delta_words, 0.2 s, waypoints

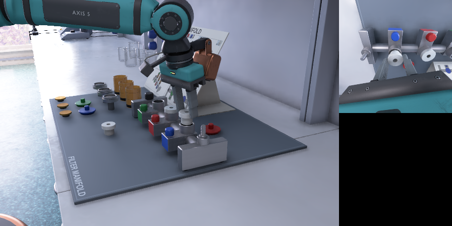R 38 273 756, 14 98 11, -61 0 79, 39. Base. Camera 391, -1 35 94, 100 2 0

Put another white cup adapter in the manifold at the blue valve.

R down 8 close 9 B500500500
